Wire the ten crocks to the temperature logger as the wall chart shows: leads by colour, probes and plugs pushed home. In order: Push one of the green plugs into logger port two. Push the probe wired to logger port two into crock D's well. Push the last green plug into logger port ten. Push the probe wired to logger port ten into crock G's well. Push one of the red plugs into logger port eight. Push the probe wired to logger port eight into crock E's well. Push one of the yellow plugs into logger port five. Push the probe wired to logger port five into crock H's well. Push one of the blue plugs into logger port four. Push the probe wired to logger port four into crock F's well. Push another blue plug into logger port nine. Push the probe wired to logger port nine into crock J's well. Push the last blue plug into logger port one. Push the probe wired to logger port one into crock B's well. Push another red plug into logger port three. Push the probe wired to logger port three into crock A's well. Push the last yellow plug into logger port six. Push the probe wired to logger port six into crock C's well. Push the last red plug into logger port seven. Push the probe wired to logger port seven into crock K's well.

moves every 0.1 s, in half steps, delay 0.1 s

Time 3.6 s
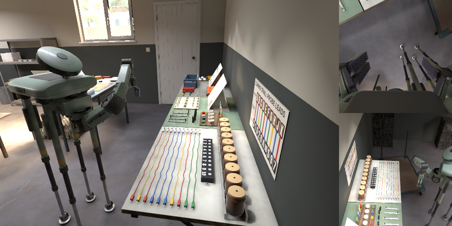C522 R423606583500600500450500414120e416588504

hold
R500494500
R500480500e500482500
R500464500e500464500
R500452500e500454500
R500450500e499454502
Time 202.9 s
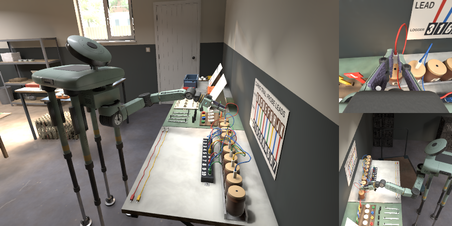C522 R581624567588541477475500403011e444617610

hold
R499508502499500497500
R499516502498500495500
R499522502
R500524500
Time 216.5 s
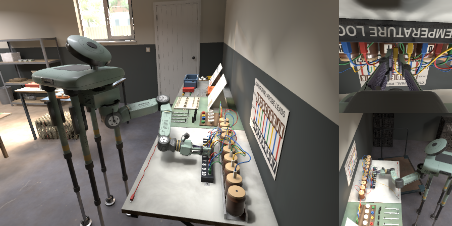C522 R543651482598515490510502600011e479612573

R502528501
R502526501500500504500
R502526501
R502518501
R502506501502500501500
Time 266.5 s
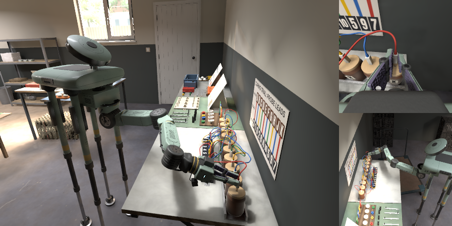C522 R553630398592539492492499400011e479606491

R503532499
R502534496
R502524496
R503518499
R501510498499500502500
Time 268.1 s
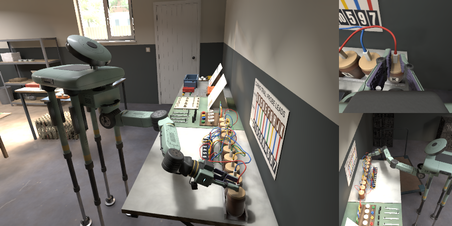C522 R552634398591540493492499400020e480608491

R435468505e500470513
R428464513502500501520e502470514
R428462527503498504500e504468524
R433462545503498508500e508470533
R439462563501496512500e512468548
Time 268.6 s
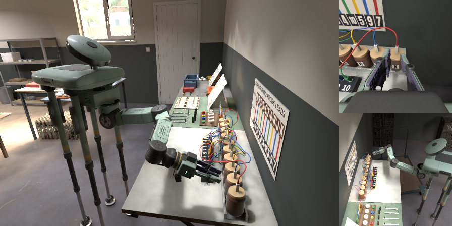C522 R535625401591541492492500400027e481601496

R447464579502496514500e514470561
R453466584504496515500e512472564
R460470589503494517500e511478566
R463470591503494517500e510482570
R467472593503494517500e509488572
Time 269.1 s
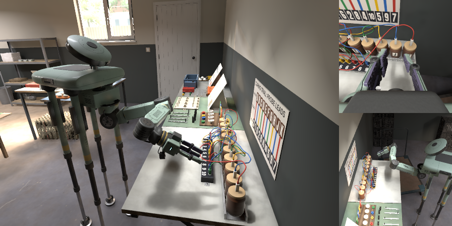C522 R520616421586552495494500400040e484593513

R468474596502494519500e503482573
R470474595502494519500e494462580
R471474597502494519500e490464582
R475478586501496516500e491482572
R483486565502496514500e491488554
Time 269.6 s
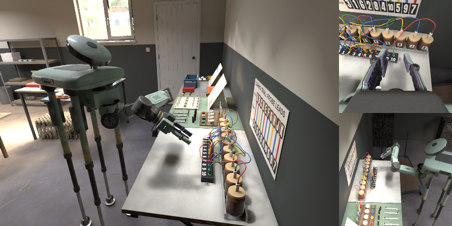C522 R511608447577564499498500400040e484587534

R491492540e490484533
R495494518e495488515
hold
hold
hold
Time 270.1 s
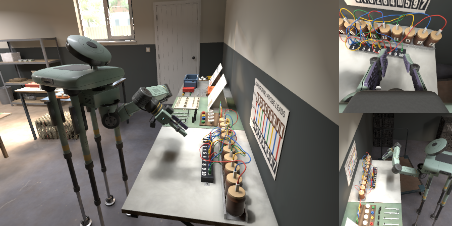C522 R509606456573569500500500400040e482584542

hold
hold
hold
hold
hold
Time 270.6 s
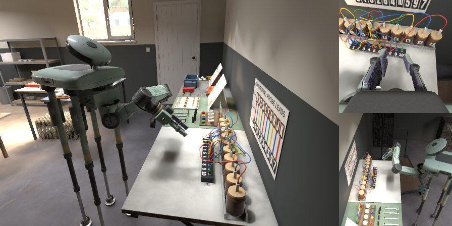C522 R509606456572569500500500400040e482584542

hold
hold
hold
hold
hold
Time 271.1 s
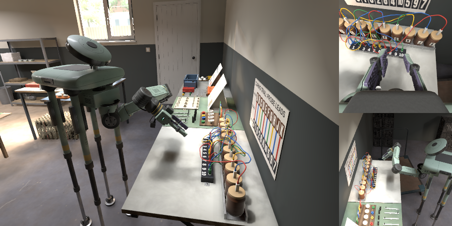C522 R509606456572569500500500400040e482584542

done
